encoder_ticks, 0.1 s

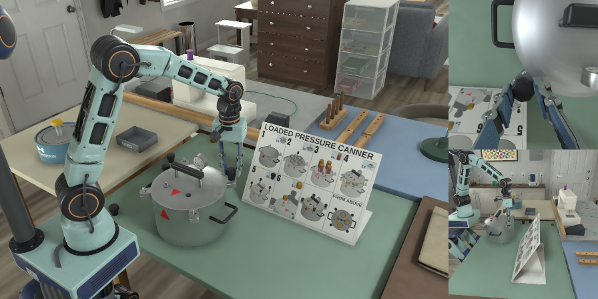R joints 27 20 6 103 -2 57 -38, 461 -179 958, 0 0 -100, -30 95 0, 34. Torso joints 299. Base. Camera -410 -775 1692, 69 49 -53, 56 -83 -4
2357,2275,2112,3222,2021,2695,1612,34,299,0,0,2048

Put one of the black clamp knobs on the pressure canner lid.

2309,2275,2054,3220,2044,2697,1902,24,299,0,0,2048
